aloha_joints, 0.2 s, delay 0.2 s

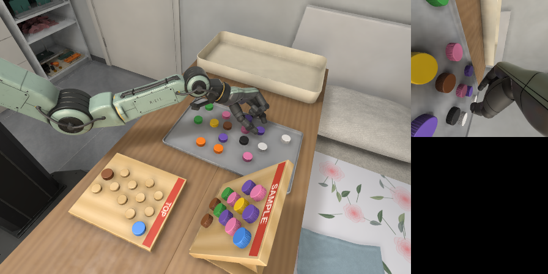R joints -38 36 69 -12 -44 -51, 759 447 48, 77 -21 -61, 27 96 2, 23, tips 20 27 149, 20 86 150, 8 52 90, -13 49 80. Torso joints 492. Base. Camera 768 -104 574, -21 61 -76, 92 39 5
[-0.659, 0.625, 1.206, -0.218, -0.774, -0.887, 0.20, 0.020, 0.027, 0.149, 0.020, 0.086, 0.150, 0.008, 0.052, 0.090, -0.013, 0.049, 0.080, 0.492, 0.000, 0.000, 0.000]

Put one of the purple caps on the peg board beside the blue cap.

[-0.661, 0.646, 1.124, -0.211, -0.699, -0.876, 0.20, 0.020, 0.028, 0.149, 0.019, 0.086, 0.150, 0.008, 0.052, 0.089, -0.013, 0.049, 0.080, 0.492, 0.000, 0.000, 0.000]
